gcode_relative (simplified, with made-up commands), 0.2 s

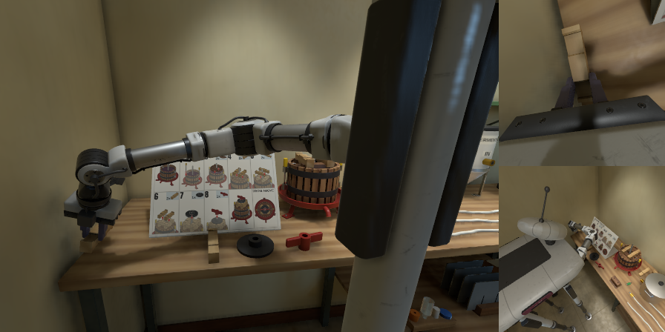R 620 563 66, 34 24 -91, -12 -95 -30, 28. Base. Camera -17 314 407, 93 -26 -26, -27 -96 1

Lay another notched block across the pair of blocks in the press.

G91 G1 X1.9 Y-35.1 Z30.5 A-1.2 B0.1 C5.3 S0.0
